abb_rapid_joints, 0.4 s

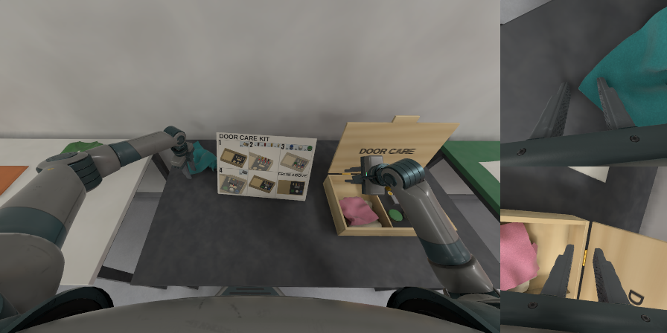R joints 2 42 -1 125 34 -86 114, 552 -409 166, 56 0 -83, 83 0 56, 30. L joints 62 36 -85 68 72 -70 -70, 678 309 13, 1 0 -100, 97 -26 1, 42. Torso joints 852. Base. Head 0 52. Camera 130 -1 770, 61 0 -79, 0 -100 0
T_ROB_R: MoveAbsJ [2.2,42.0,-1.3,125.3,33.7,-85.5,113.7], vmax, fine, tool0;
T_ROB_R: g_MoveTo 30.5;
T_ROB_L: MoveAbsJ [61.7,35.5,-85.3,67.9,72.2,-69.6,-70.4], vmax, fine, tool0;
T_ROB_L: g_MoveTo 42.1;
Set_torso [852.4];
Set_base [0.0,0.0,0.0];
Set_head [0.0,51.9];

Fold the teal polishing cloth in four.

T_ROB_L: MoveAbsJ [62.1,35.8,-85.1,68.4,72.7,-70.7,-69.9], vmax, fine, tool0;
T_ROB_L: g_MoveTo 42.0;
Set_base [0.1,0.0,0.0];
